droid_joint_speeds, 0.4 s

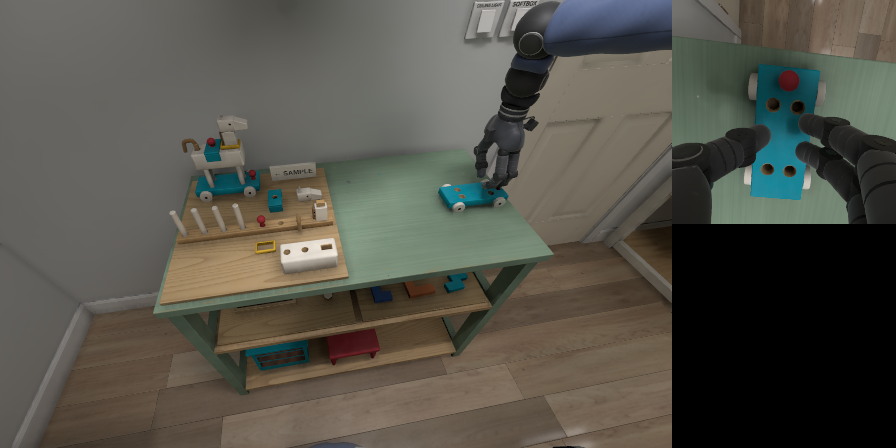R joints 122 47 -133 98 -72 16 -55, 782 -440 84, 0 -5 -100, -98 -19 1, 25, tips 0 -24 176, 15 23 178, -15 23 178. Torso joints 534. Camera 136 -9 590, 68 -1 -73, -2 -100 -1

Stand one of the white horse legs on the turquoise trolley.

[-0.02, -0.20, 0.15, 0.24, 0.02, 0.02, 0.21, 0.87, 0.000, -0.001, 0.001, 0.000, 0.000, 0.001, 0.000, 0.000, 0.000, 0.002]
